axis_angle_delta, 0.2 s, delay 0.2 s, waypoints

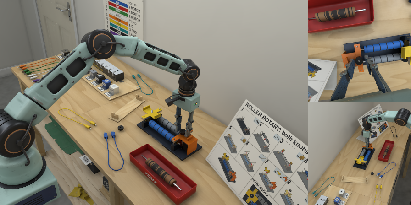R 655 -74 98, 0 0 -100, -13 99 0, 37. Base. Camera -72 -739 888, 54 63 -56, 77 -64 2

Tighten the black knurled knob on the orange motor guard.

position: -0.1 0.0 -0.1; rotation: 0.00 -0.01 1.00 5.4
base: 0.0 0.0 0.0
